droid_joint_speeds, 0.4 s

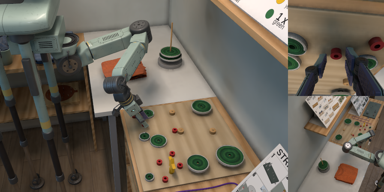R joints -18 103 90 137 103 98 51, 550 -232 837, 46 9 -88, -20 98 0, 36. Torso joints 608. Base. Camera 450 -1233 1728, 8 80 -60, 99 -10 0

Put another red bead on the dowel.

[-0.01, 0.00, 0.00, -0.01, -0.02, -0.01, 0.02, 0.89, 0.000, 0.000, 0.000, 0.000]
